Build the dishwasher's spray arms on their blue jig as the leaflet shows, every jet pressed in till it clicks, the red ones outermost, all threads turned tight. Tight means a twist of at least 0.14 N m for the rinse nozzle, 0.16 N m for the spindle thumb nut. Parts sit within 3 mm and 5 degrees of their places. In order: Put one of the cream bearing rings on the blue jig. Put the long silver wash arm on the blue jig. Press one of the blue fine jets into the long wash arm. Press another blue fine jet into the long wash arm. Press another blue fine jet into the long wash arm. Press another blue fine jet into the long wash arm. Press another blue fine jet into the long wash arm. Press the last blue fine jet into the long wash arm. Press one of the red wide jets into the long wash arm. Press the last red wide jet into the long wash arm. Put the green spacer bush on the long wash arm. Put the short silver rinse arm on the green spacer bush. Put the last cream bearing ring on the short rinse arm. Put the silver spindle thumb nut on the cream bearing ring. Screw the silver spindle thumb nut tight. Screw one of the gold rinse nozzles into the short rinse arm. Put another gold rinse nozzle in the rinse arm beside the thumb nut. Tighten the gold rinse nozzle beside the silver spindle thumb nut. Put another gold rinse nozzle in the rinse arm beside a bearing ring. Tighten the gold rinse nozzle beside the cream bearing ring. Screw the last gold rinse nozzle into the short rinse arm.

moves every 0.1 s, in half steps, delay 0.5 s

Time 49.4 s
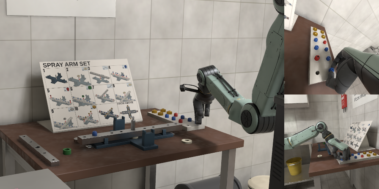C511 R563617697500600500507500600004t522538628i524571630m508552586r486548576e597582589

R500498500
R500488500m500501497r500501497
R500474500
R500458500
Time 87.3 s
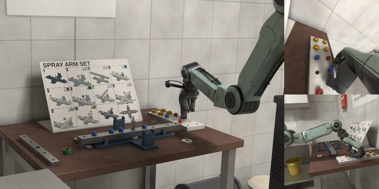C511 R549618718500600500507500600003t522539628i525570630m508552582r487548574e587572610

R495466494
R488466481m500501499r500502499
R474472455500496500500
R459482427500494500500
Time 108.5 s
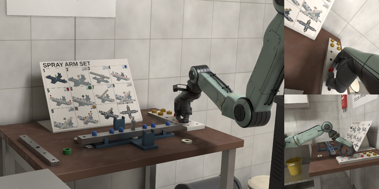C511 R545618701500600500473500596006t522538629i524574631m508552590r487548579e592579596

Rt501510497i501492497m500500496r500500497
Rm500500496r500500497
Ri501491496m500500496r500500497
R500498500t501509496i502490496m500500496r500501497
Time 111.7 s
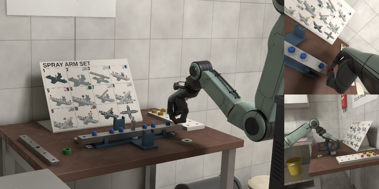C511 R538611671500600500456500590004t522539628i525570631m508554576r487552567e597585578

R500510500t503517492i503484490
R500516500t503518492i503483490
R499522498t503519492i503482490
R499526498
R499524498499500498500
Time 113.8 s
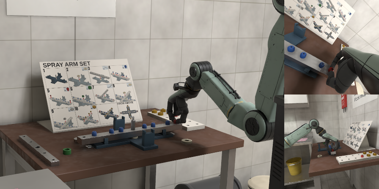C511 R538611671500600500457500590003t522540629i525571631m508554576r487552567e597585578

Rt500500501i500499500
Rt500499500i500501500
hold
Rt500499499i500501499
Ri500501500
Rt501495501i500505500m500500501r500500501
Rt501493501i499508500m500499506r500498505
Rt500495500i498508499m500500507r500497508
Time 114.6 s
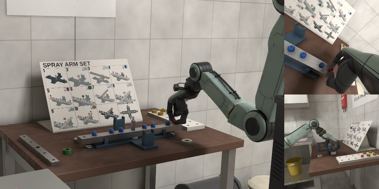C511 R538611671500600500457500590005t522539629i525572632m508554576r487552567e597585578

Rt500499499m500500507r500497508
Rt500502500i499501500m500500507r500499506
Rt500502500i500498500m500499506r500500504
R500488500i500497500
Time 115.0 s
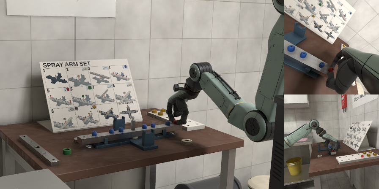C511 R538612671500600500457500590010t522535629i525575631m508553576r487552568e597585578

R500470504500502500500m500500502
R501466529500510500500r500500501
R504480563500522500500
R509490590500532500500
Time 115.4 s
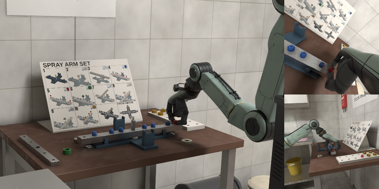C511 R538612671500600500457500590015t522533629i523581630m508553586r487548578e598585578

R510492601500536500500
R508492602500536500500
R507492600502536499500
R510490601502536499500
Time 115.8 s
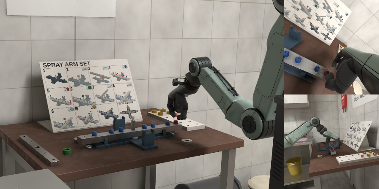C511 R538606675500600500462500592012t522534629i523579630m508552589r487549579e596585581

R508490602502536499500
R509492599504534498500
R509494595504534498500
R508498575503528501500
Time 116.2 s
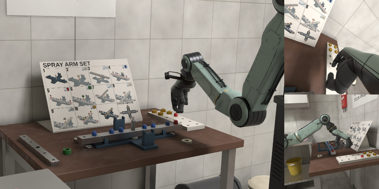C511 R540605697500600499487501599012t522534629i523579630m508552589r487549580e589579596

R503508544503516501500
R501514520
hold
R500502500502502499500
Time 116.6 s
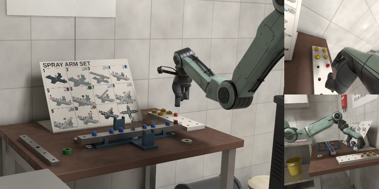C511 R542603719500600499514501599012t522534629i523579630m508552589r487549580e581568613

hold
hold
R500500500
hold
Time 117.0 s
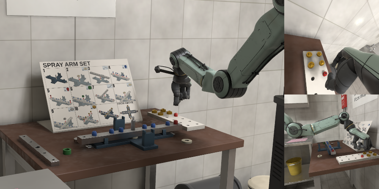C511 R543605728500600499524501597012t522534629i523579630m508552589r487549580e578560622

hold
R500516500
R498534501
R498544501501498502500
R499542503
R501536502
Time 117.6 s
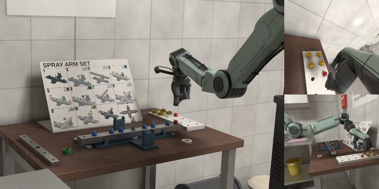C511 R543605728500600500525500597012t522534629i523579630m508552589r487549580e578561621

R500528500
R499516498
hold
hold
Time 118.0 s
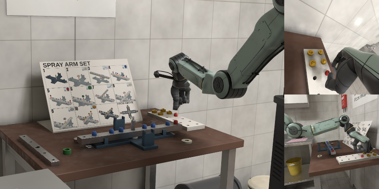C511 R542611728500600500524500597012t522534629i523579630m508552589r487549580e578561621

hold
Rt500503500i500497500
Rt500504500i500495500
Rt500504500
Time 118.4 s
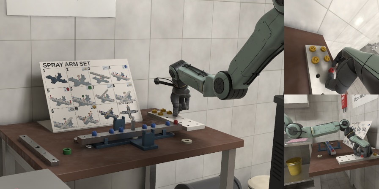C511 R542617728500600500524500597012t522534629i523579630m508552589r487549580e578561621

Ri501495500
Rt500502500i501495500
Ri501495500
Rt500501499i500498499m500500499r500500499
Rt501505497i501495497m500500496r500500496
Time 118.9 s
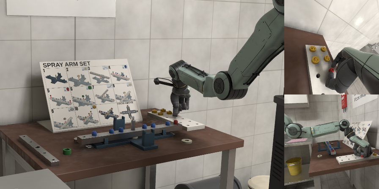C511 R542617728499600500524500597008t522537629i524575630m508552589r487549580e578562620

Rt501509495i501492495
Rt501508496i501493496m500500496r500500496
Rt501510496i502490496m500500496r500500497
Rm500500496r500500497
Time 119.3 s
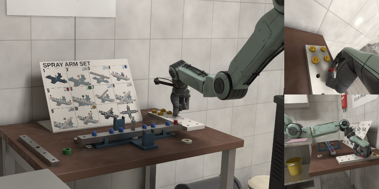C511 R542617728499600500524500597005t522538629i524571631m508552589r487549580e578562620

Rm500500496r500501497
Rm500500496r500501497
hold
R500494500m500500497r500501497
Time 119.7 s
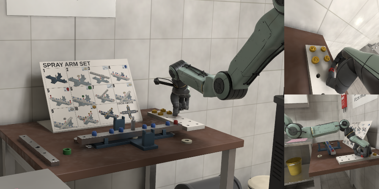C511 R542617728499600500524500597003t522539628i524571630m508553584r487549575e578562620

R500482500
R500466500m500501498r500501498
R499452498
R484454479499496498500
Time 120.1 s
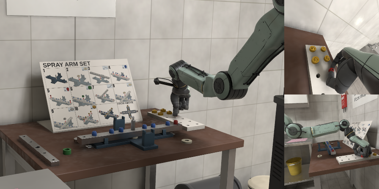C511 R542617728499600500524500597003t522539628i525570631m508553579r487550571e578562620

R459468447499488498500r500501499
R439482423500484500500
R431490416500482500500
R430494415497480499500
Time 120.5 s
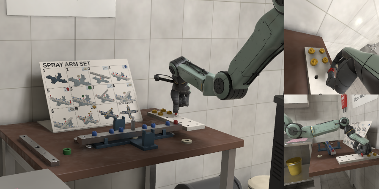C511 R542612728499600500524500597004t522539628i525570631m508553576r487551568e578562621

R432496414497480499500
R432494414498480501500
R430494415498480501500
R429494413498480501500
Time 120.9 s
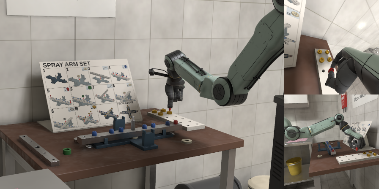C511 R533605716500600501515499599004t522539628i525570631m508554576r487552567e577566614

R429494413498480501500
R432494414497480499500
R433494416499482498500
R430496415500482500500
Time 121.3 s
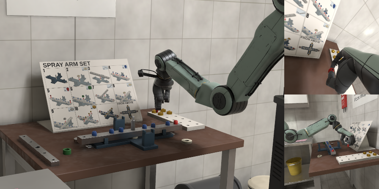C511 R518604697500600501500499600004t522539628i525570631m508554576r487552567e574571604

R430494415498480501500t502509497
R430492415498480501500
R432494414498480501500
R433494416498480501500
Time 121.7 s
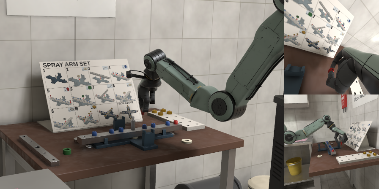C511 R502602678500600501486499599004t522539628i525570631m508554576r487552567e572574595

R433492416498480501500
R430492415498480501500
R431492416498482501500
R433492416498482501500
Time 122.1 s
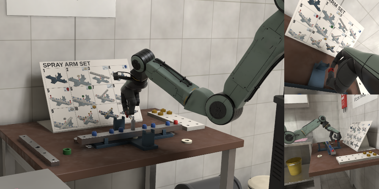C511 R487601659500600501471499596004t523539628i525570631m508554576r487552567e568575588

R433494416500480500500
R434496417500480500500
R438502422498482501500
R453514441498488501500
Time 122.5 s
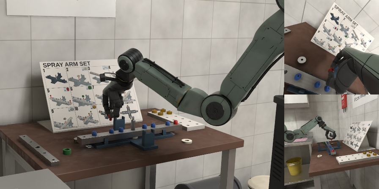C511 R472599640500600501457499590004t523539628i525570631m508554576r487552567e562574582

R477528474498494501500
R497530495
R503516501
hold
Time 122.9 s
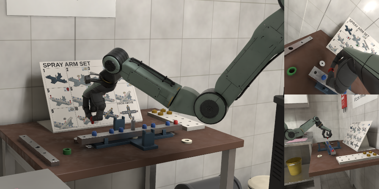C511 R457598622501600501445500583004t523539628i525570631m508554576r487552567e556571576

R501500502
hold
hold
hold
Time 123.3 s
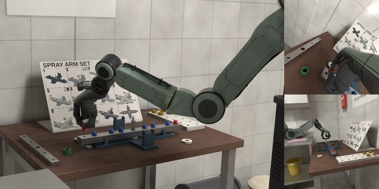C511 R452604616501600500441500581004t523539628i525570631m508554576r487552567e553570574

R500512500
R498524501
R498528501
R498524501501500502500
R500520500
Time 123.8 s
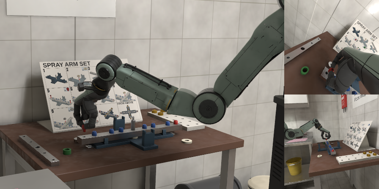C511 R452604616500600500441500581004t523539628i525570631m508554576r487552567e554570574

R502516499
R500510500
hold
hold
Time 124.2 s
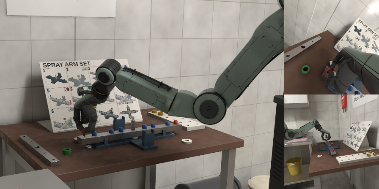C511 R452608616500600500441500581004t523539628i525570631m508554576r487552567e554571574

R500510500t503514494i502486491
R502518499t504517492i503483489
R502522499t504518492
R502526499
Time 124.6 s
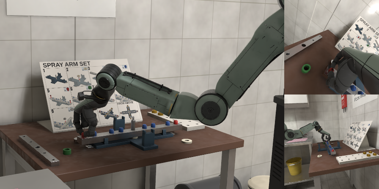C511 R452611616499600500441499581004t523539628i525570631m508554576r487552567e555571573

hold
hold
R502512499t501518492i503483491
R502504499
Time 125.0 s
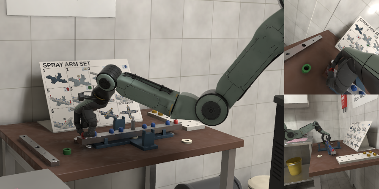C511 R452611616499600501441499581004t523539628i524570630m508554576r487552567e556572573

R500494500
R499488498
R499490498
hold
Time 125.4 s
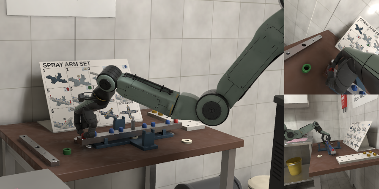C511 R452612616498600501441499581004t524539628i524570630m508554576r487552567e556572573

R500496500
Rt502518490i497484489
hold
Rt504516492i499484490
